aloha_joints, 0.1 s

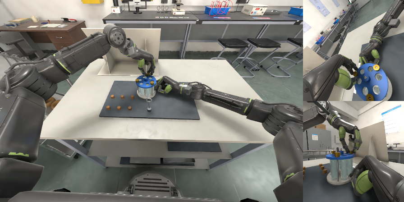R joints 73 40 -91 87 5 16 107, 551 3 877, -2 82 -57, 74 39 55, 0, tips 21 44 80, 18 47 124, 6 43 74, -10 41 66, -22 39 60. L joints 91 30 -77 81 93 -62 -6, 576 43 962, 5 -8 -100, -55 83 -9, 13, tips 16 -33 123, 26 -64 126, 5 -58 124, -10 -43 56, -22 -41 51. Torso joints 309. Base. Head 2 48. Camera 101 3 1275, 67 3 -74, 4 -100 0
[1.594, 0.523, -1.337, 1.411, 1.623, -1.082, -0.103, 0.13, 0.016, -0.033, 0.123, 0.026, -0.064, 0.126, 0.005, -0.058, 0.124, -0.010, -0.043, 0.056, -0.022, -0.041, 0.051, 1.270, 0.695, -1.588, 1.523, 0.096, 0.284, 1.875, 0.00, 0.021, 0.044, 0.080, 0.018, 0.047, 0.124, 0.006, 0.043, 0.074, -0.010, 0.041, 0.066, -0.022, 0.039, 0.060, 0.309, 0.000, 0.000, 0.000, 0.041, 0.838]

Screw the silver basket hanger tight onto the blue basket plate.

[1.593, 0.521, -1.337, 1.410, 1.623, -1.085, -0.100, 0.23, 0.016, -0.029, 0.124, 0.024, -0.066, 0.125, 0.006, -0.066, 0.125, -0.010, -0.040, 0.061, -0.022, -0.039, 0.056, 1.264, 0.690, -1.593, 1.514, 0.093, 0.283, 1.873, 0.00, 0.021, 0.045, 0.080, 0.017, 0.047, 0.124, 0.006, 0.043, 0.074, -0.010, 0.040, 0.066, -0.022, 0.039, 0.061, 0.308, 0.000, 0.000, 0.000, 0.040, 0.838]
